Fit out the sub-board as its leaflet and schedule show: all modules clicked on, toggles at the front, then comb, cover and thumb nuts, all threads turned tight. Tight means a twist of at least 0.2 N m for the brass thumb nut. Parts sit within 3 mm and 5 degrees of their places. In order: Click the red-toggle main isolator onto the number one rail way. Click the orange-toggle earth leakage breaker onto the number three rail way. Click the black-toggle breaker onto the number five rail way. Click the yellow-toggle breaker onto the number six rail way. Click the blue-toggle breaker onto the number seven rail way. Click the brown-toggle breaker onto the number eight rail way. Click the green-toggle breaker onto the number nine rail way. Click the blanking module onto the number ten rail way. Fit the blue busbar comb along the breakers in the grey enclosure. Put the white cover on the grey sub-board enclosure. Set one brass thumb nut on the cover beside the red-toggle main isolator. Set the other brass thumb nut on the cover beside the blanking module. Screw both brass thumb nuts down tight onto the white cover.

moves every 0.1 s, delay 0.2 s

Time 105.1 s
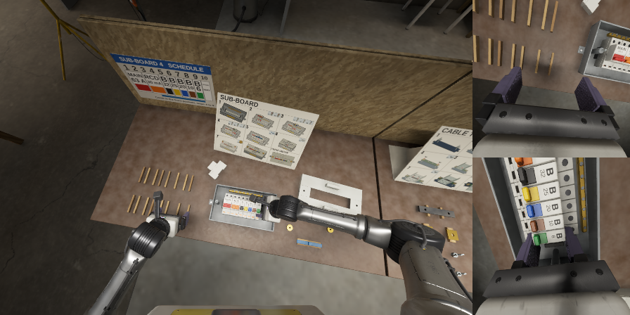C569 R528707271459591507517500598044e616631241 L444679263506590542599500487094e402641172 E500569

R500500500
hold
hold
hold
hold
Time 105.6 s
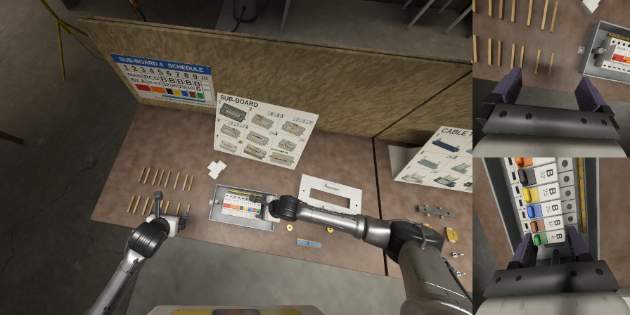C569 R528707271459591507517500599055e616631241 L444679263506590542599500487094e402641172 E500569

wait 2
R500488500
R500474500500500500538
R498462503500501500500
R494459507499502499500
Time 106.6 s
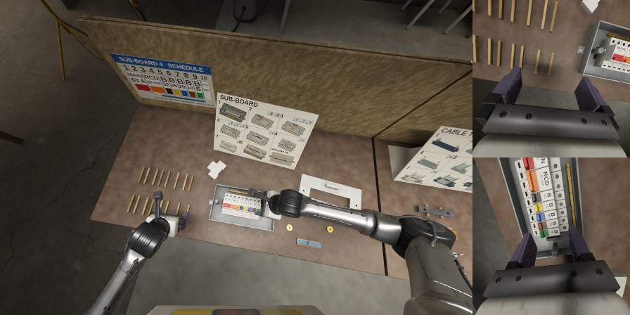C569 R525691274461592508521500598061e617627244 L444679263506590542599500486094e402641172 E500569

R464503536498511495500
R463503535498511495500e453507526
R463502536498511496500
R465502536499510496500
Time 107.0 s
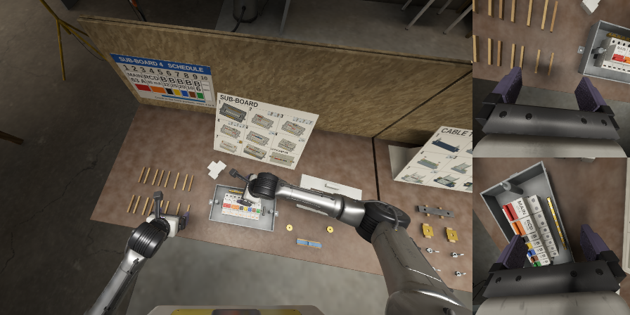C569 R509691290468594510536502593093e599634255 L444679263506590542599500487094e402641172 E500569

R464503535499510495500
R464504535498510495500
R465508534498510496500
R470515530499509496500
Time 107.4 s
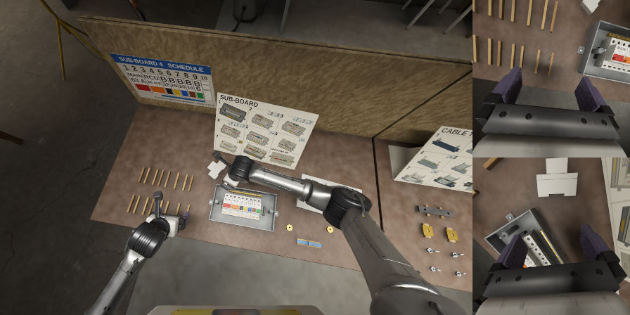C569 R493692305476596512550501586093e577635265 L444679263506590542599500487094e402641172 E500569

R480527519500506497500
R490535510500503499500
R498534503
R500526501
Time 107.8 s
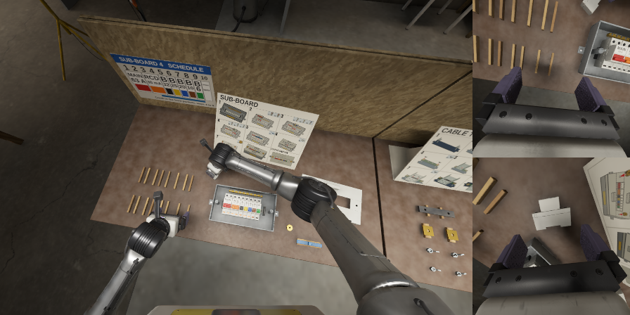C569 R480699318483598512561500579093e555633269 L444679263506590542599500487094e402641172 E500569

R501514500
hold
hold
hold
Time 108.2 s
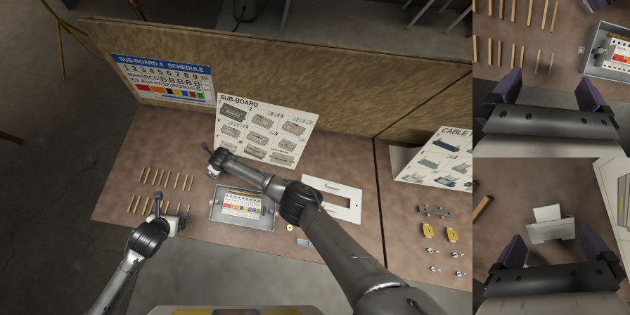C569 R480710319483598512562501579093e547634267 L444679263506590542599500487094e402641172 E500569

hold
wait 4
R499509500
R499517499
R499519498
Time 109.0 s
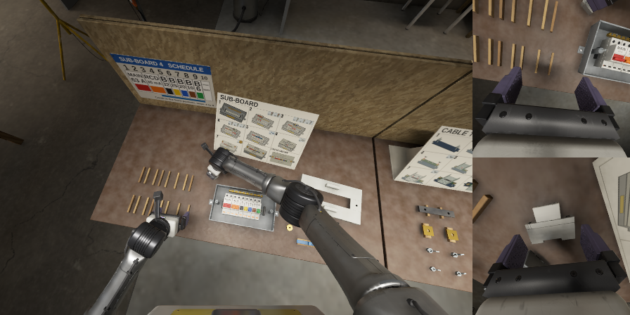C569 R480710319483598512562500579093e548634267 L444679263506590542599500487094e402641172 E500569

R500516500501500499481
R500509501
R500503500500500500500
R500501500
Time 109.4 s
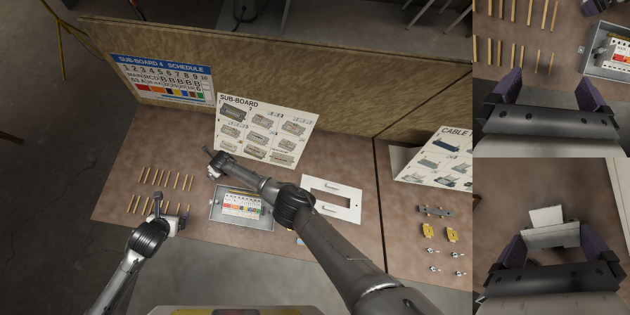C569 R480718318484598513561500579093e542634265 L444679263506590542599500487094e402641172 E500569

hold
hold
hold
hold
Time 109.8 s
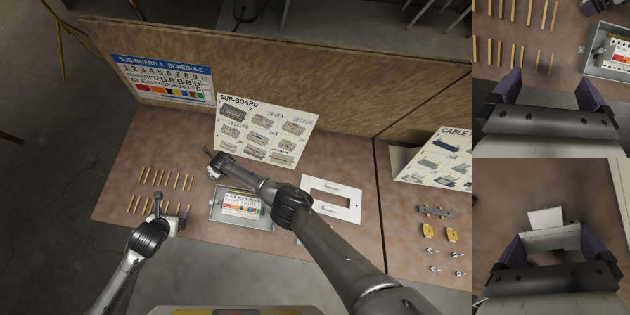C569 R479718318484598513562499579089e541634265 L444679263506590542599500487094e402641172 E500569

R500487500 L506496505503506499462
R500472500 L513492510506513498500
R501458502e530495512 L516490513507517497500
R501450500 L516490513507517497500
R502447497500498502500 L516489514507517497500
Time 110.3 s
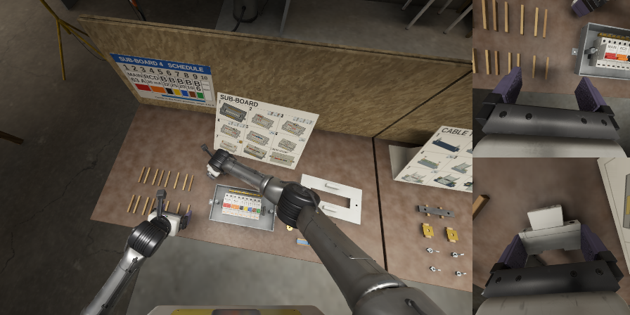C569 R480710318484598513562500579089e546634266 L447677266513588546597499474094e400640174 E500569

R505450495502497505500 L517490513507517497500
R510463490504494509500 L517490512507517496500
R514477485505492513500 L517490512507517496500
R516486482505490515500 L517490512506517496500
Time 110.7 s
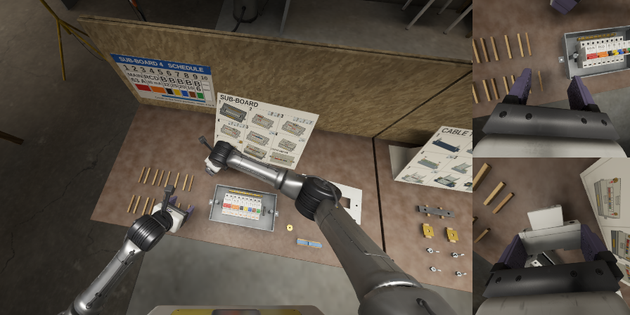C569 R481689317479596515559501581089e559632271 L454673272529582550587499451060e393639182 E500569

R516489482505490516500 L517489512506517495500
R516489483506490516500 L517489512505517494500
R515489482506490516500 L516490511505517494500
R516489482506490516500 L517490511505517494500
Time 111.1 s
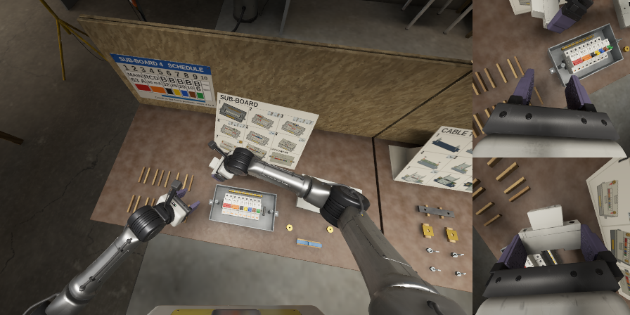C569 R488682310456588518546505589089e578634265 L462668277547575547572499430056e386637193 E500569

R516489482506491516500e538495484 L516489511504517493500
R516489482506491515500 L516489511504516493500
R516488482506490515500 L516489511504516494500
R516489482506490515500 L517490510503517493500
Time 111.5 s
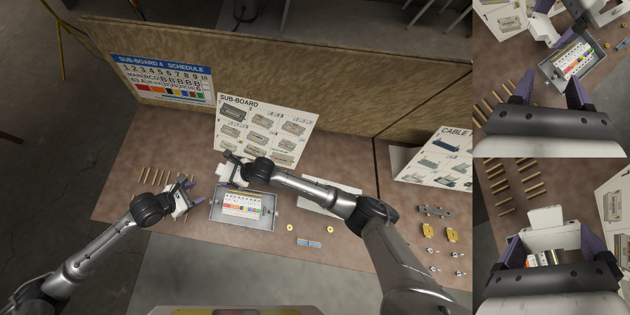C569 R495678302434573518532505595089e595634258 L469664282565566538551498414056e381634206 E500569

R517489482506490515500 L516490510503517493500
R516489482505491515500 L515489510502517493500
R514490485504492513500 L516489510501517492500
R508494492503495508500 L516489510501517492500
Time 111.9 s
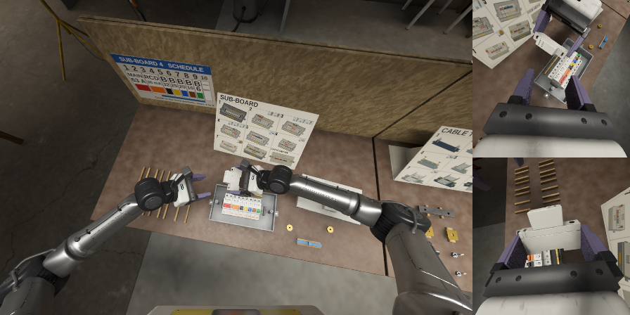C569 R501673294418556513517502599089e609629253 L476659286578558523529499404056e379631219 E500569

L515490509501517492500
L517490509501517492500
R500500500 L520492508501515493500
L524499505501511495500
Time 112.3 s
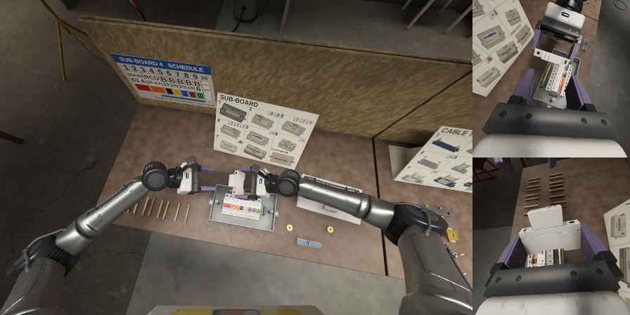C569 R504670291412547510511500599089e615625251 L484654291589546500500499400056e385632234 E500569

L525506501500506497500
L516506499500502499500
L506502499
hold
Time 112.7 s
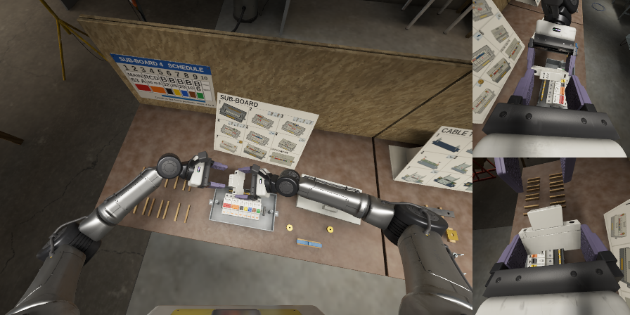C569 R504670291412547509511500599089e615625251 L493655292590542490489500401056e392635239 E500569

hold
hold
hold
hold
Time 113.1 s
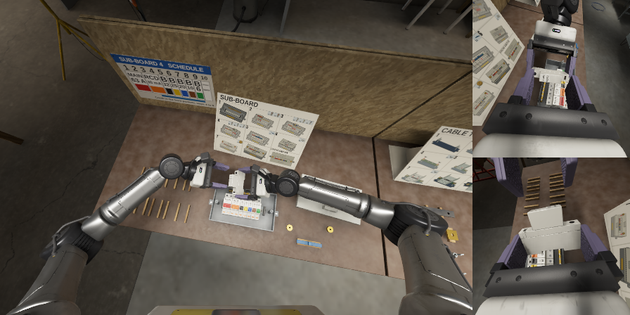C569 R504670291412547509511500599089e615625251 L493655292590542490489500401056e393636239 E500569

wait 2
L507503499
L515506498500499500500
L519507497
L516507497
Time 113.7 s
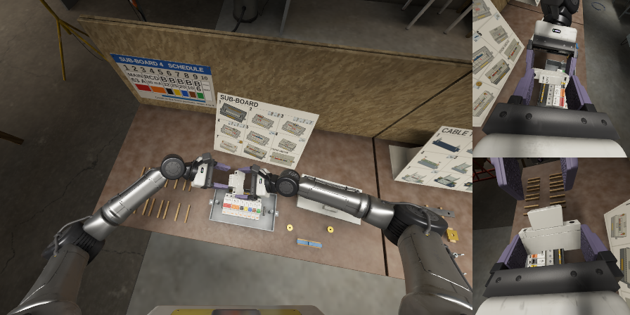C569 R504670291412547509511500599089e615625251 L495656292590542490489500401056e394636239 E500569

L514506498
L512505499
L508503499
hold
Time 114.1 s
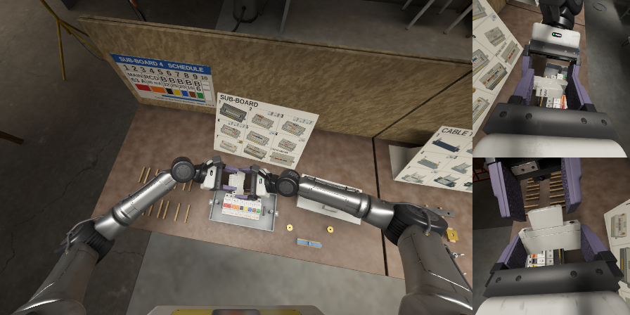C569 R504670291412547509511500599089e615625251 L503659291590542491490500400056e400640240 E500569

hold
L500500500500500500474
hold
hold
hold
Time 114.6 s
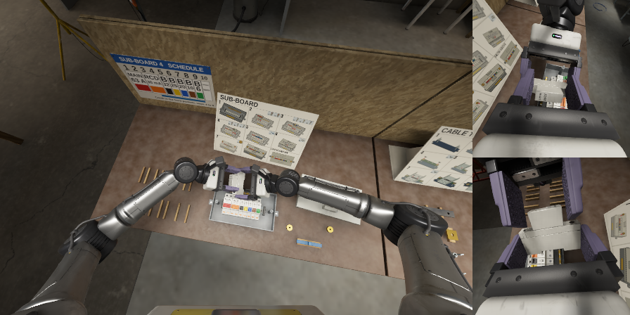C569 R504670291412547509511500599089e615625251 L503659291590542491490500400056e400640240 E500569

hold
hold
R500500500500500500510
hold
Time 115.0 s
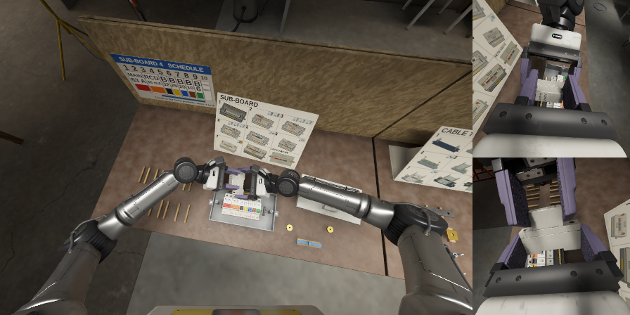C569 R504670291412547509511500599089e615625251 L503659291590542491490500400044e400640240 E500569

hold
hold
R502499500 L499500500
R510495499 L496502501
R519490498 L494504501
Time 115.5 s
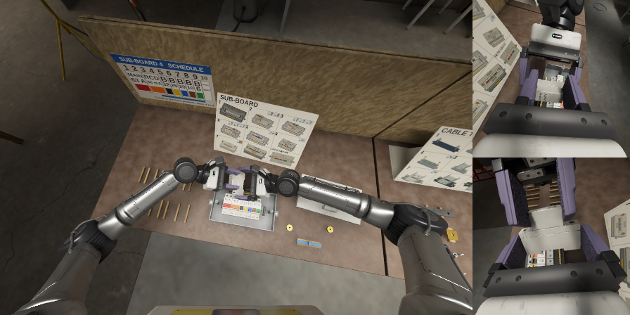C569 R504670291412547509511500599094e615625251 L503659290590542491490500400044e400640240 E500569

R526487497 L493505501
R529487495500501498460 L492504501
R530495489499503494460 L491504501
R530504482497505489460 L493505500500500501500
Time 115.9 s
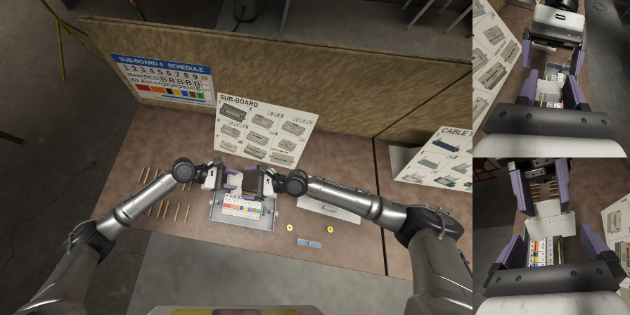C569 R512667290412547510511500599094e621621248 L501660291590542491490500400044e399640239 E500569

R529510476496506486500 L499507497500500503500
R528513475497507485500 L507509494501501506500
R528515475497509484460 L520512488502501512500
R528515475496511485460 L532515482502502516500
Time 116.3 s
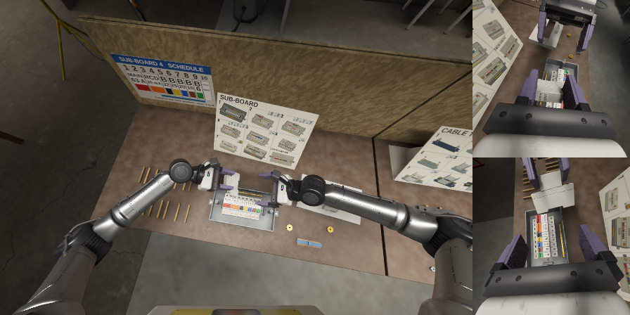C569 R525667283421559513517501598085e631615242 L499663291589544491490500400044e398639239 E500569

R527513477496512487463 L537517479502502518500
R526512478496514489500 L538517479503502519500
R523511480496515491500 L537517479503502519500
R521511482496516493500 L536517479503502519500
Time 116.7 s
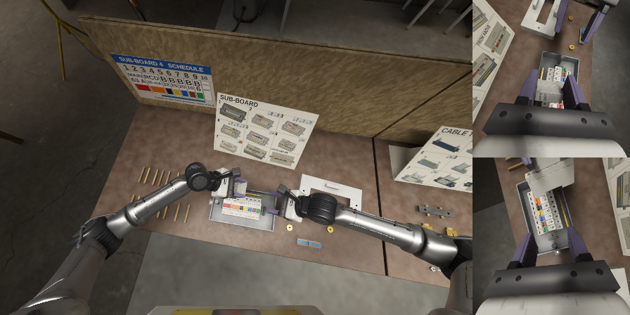C569 R537673272438576520533501595049e636614229 L510669284578562490487500401044e406641244 E500569

R519509484496517494500 L536516480503502519500
R519508484496518495500 L536515481503501519500
R519508484497518496500 L530513483502501516500
R518509484497518496500 L522509487501501511500
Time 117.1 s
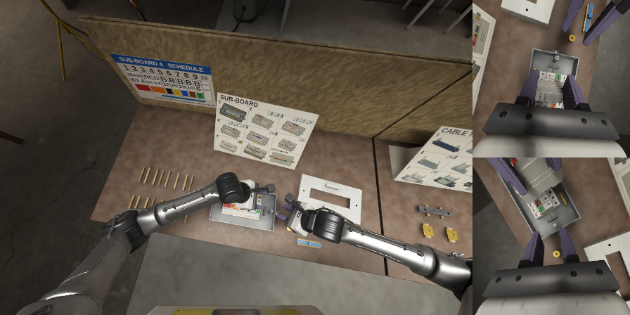C569 R547678263455584530557502582030e639615215 L528677274554584492484501401044e429646250 E500569

R516509485497518496500 L510505494501501506500
R517509484497518496500 L503501498
R518508484497518497500
R518508484497518497500
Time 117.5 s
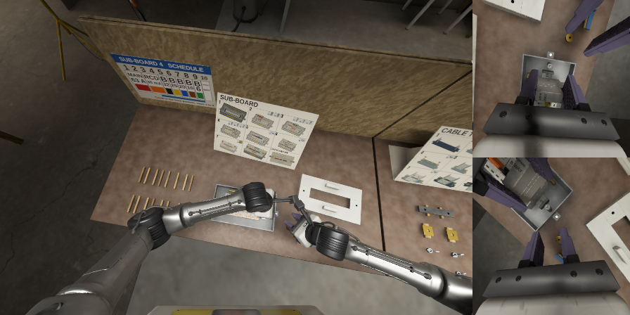C569 R554681257467588536575501566030e639615208 L536681269542591493483500401044e438646251 E500569

R518508484497518498500
R517508484498518499500
R518508484498518499500e502495486
R518508483498518499500
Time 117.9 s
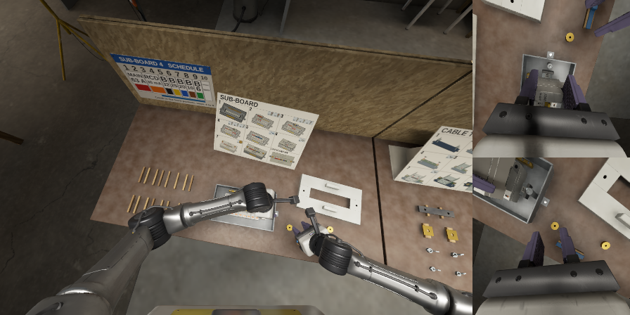C569 R562685250481590539590501543030e640614200 L536681269542591493483500401044e438646251 E500569

R518508483498518499500
R518508483498518499500
R518508484498518499500
R518508484499518500500
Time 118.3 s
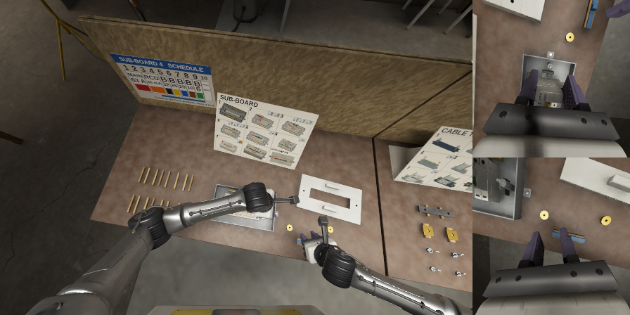C569 R569688243492591540598501517030e640612193 L536681269542591493483500401044e438646251 E500569

R516507484499517500500
R514506486498515499500
R509504492499509499500
R503502497500503500500
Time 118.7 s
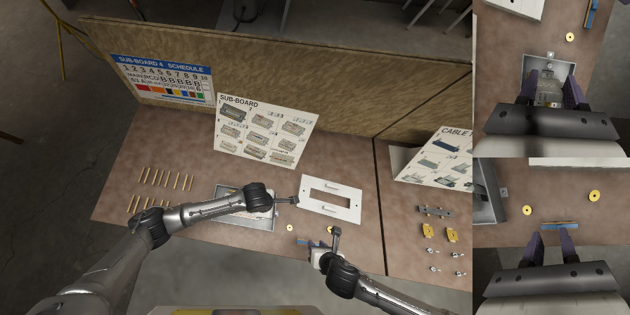C569 R578692235504592538599500488030e640609186 L536681269542591493483500401044e438646251 E500569

R500500500
hold
hold
R500500500
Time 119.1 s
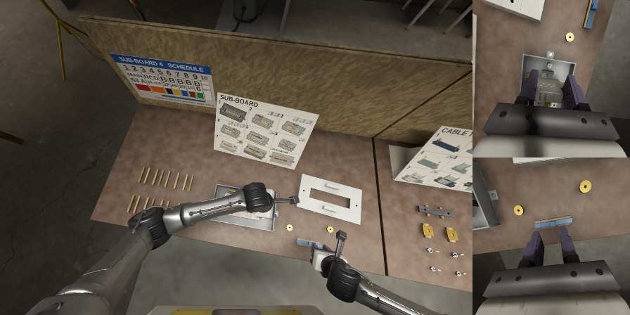C569 R579692234507593537598500483030e640609185 L536681269542591493483500401044e438646251 E500569

L501507500
L502518499
L501527499500500501500
L500530499
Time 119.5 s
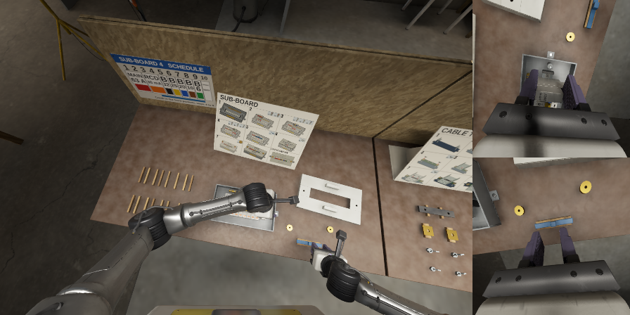C569 R579692234507593537598500483030e640609185 L536683269542591493483500401044e438646251 E500569

L499528500
L499526500
L499522500
L499518500
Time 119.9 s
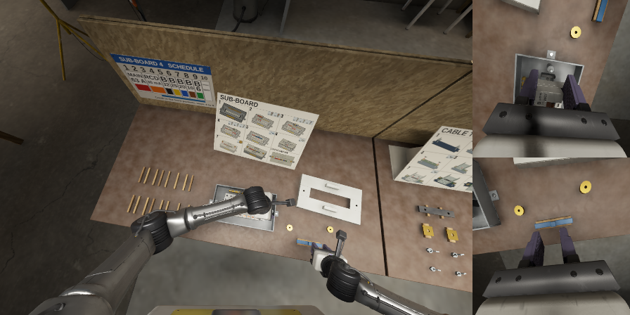C569 R579692234507593537599500483030e640609185 L536695269541591493483500401044e440648248 E500569

L499513501
L499509501
L500507500
L501508499
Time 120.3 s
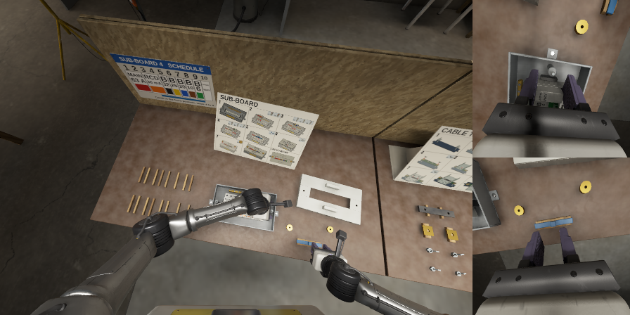C569 R579692234507593537599500483030e640609185 L536702269541591493483500401044e441648246 E500569

L501506500
L501507500
hold
L501507500
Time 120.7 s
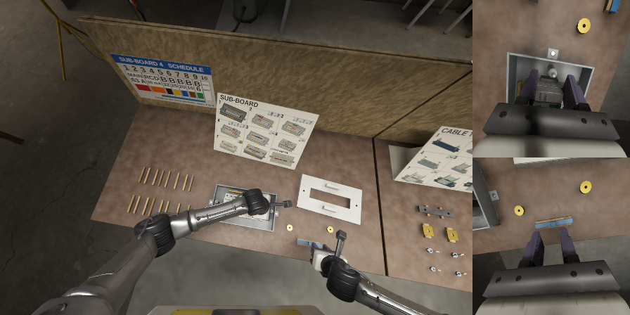C569 R579693234507593537599500483030e640609185 L536704269540591493483500401044e441649246 E500569

L500504500
L499498500
L499495500
hold
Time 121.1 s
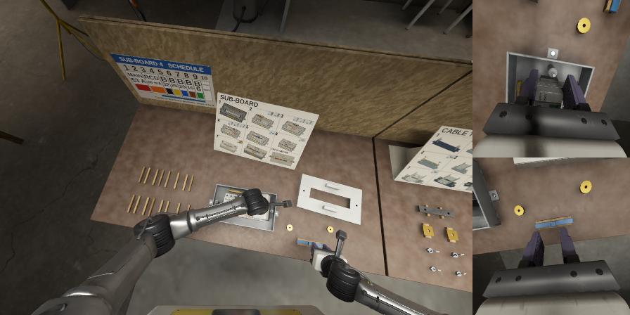C569 R579693234507593537599500483030e640609185 L536704269541591493483500401044e441649246 E500569

hold
hold
L500498500500500500512
L500500500
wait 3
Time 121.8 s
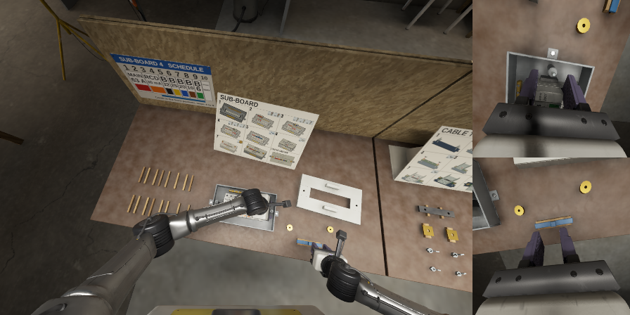C569 R579692234507593537599500483030e640609185 L536704269541591493483500401044e441649246 E500569

hold
hold
hold
R500514500 L500487500
R500528500 L499473500
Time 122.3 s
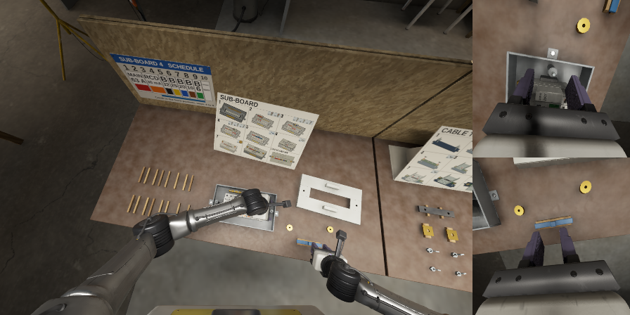C569 R579692234507593537599500483030e640609185 L536704269541591493483500401056e441649246 E500569

R499534500 L491465500500496501500
R500531500e489516499 L484466499500492501500
R500519500 L475476498500487500500
R500506500 L467489499500483500500
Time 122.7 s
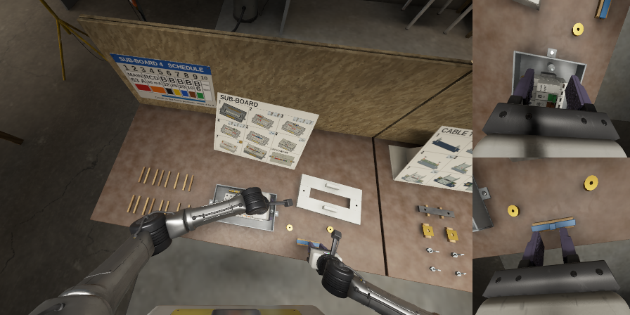C569 R579704234507593537599500483030e635616183 L534692269541591495487500401056e435648247 E500569

L463496497500481500500e467505473
L462497497500481500500e468504471
R500500500 L462497498500481500500
L462496499500481500500
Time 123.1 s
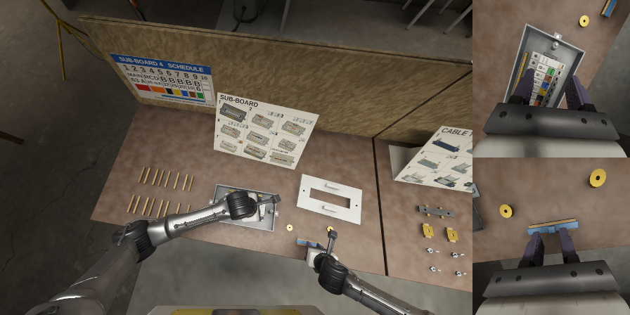C569 R579707234507593537599500483030e634617184 L522687268541591504508501400056e425649240 E500569

L463496498500481500500
L462496497500481500500
L462496498500481500500
L462496498500481500500
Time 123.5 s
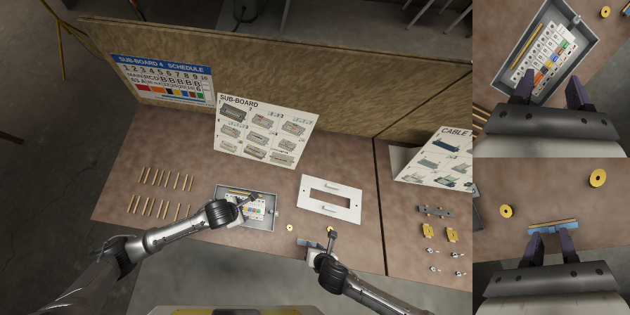C569 R579707234507593537599500483030e634617184 L505686268539591516536501407056e412649229 E500569

L462496498500481500500
L462496498500481500500
L462496498500481500500
L462496498500481500500
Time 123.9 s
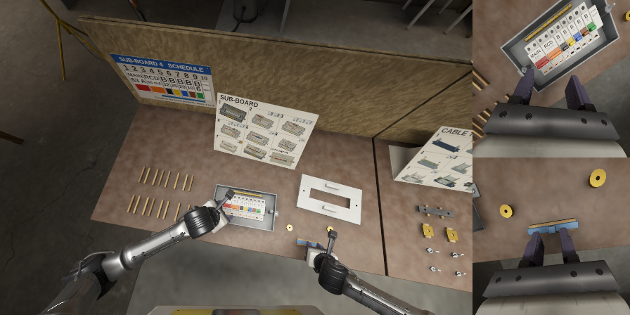C569 R579707234507593537599500483030e634617184 L488684267533591526561500421056e401647217 E500569

L462496497500481500500
L462496497500481500500
L462496498500481500500
L462496498500481500500
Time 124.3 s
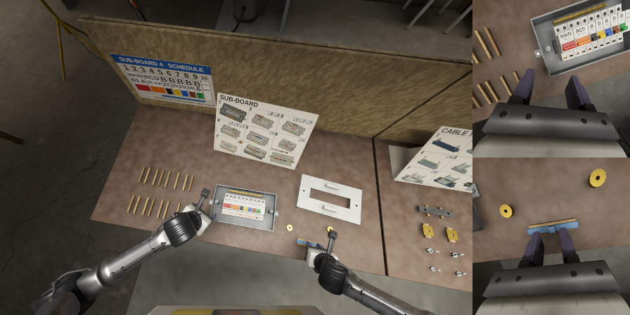C569 R579707234507593537599500483030e634617184 L470682265523591535583500445056e389640204 E500569

L461496497500481501500
L462496497500482501500
L467497497501484500500
L473497498501487500500e487487489
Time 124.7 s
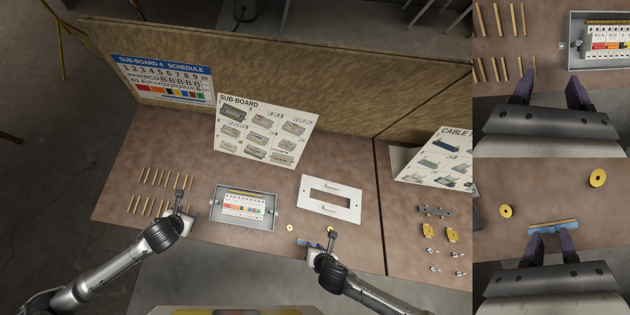C569 R579707234507593537599500483030e634617184 L453680264512591540595500470056e382634195 E500569

L484498499500492500500e492492496
hold
hold
hold
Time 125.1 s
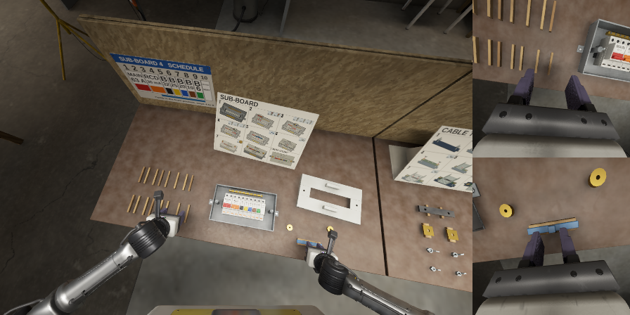C569 R579707234507593537599500483030e634617184 L444678264506591542599500486056e378630192 E500569

R500509501
R501517501
R501519501
R500516500499500500470
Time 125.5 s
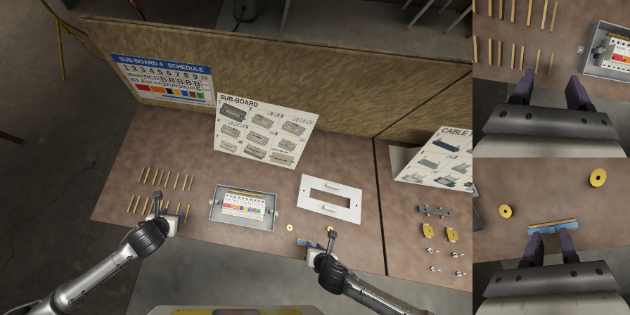C569 R579708234507593537599500483030e634618183 L444678264506591542599500486056e378630192 E500569

R500509500
R500504500
hold
hold
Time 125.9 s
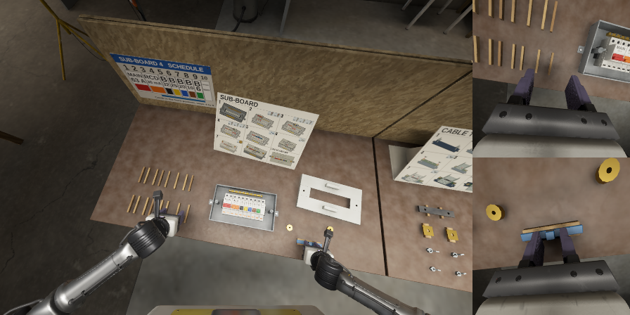C569 R580715234507593536599500483030e631622183 L444678264506591542599500486056e378630192 E500569

hold
hold
hold
hold
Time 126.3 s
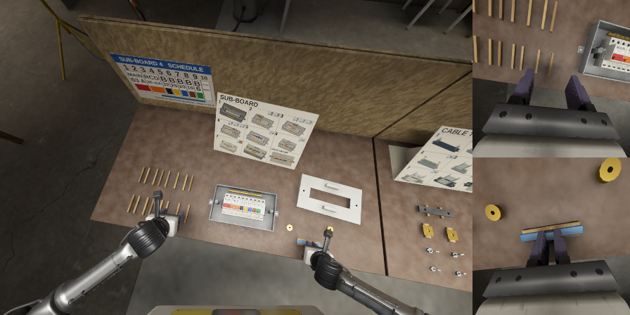C569 R580715234507593536599500483013e631622183 L444678264506591542599500486056e378630192 E500569

R500486500
R500471500
R501458500
R498451501e519475507
R486454506e510488508
